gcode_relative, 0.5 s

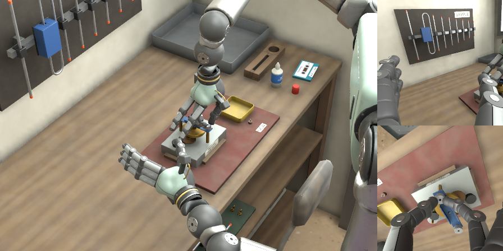R 484 -173 122, 1 0 -100, 72 70 0, 7, tips 0 -13 145, 23 100 131, 0 12 146, -23 100 131. L 577 72 225, 66 -74 14, -70 -67 -24, 126, tips 0 76 145, 23 -74 147, 0 -74 147, -23 -74 147. Base. Camera 278 1133 1249, 15 -74 -65, -98 -18 -1

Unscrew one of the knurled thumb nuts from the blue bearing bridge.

T1 G91 G1 X-0.5 Y0.7 Z0.5 A0.2 B-0.1 C64.3 S0.0
T1 M100 (thumb) 0.0 1.1 -0.7
T1 M100 (index) 0.0 -4.8 3.4
T1 M100 (middle) 0.0 -1.3 -0.8
T1 M100 (ring) 0.0 -5.3 4.0
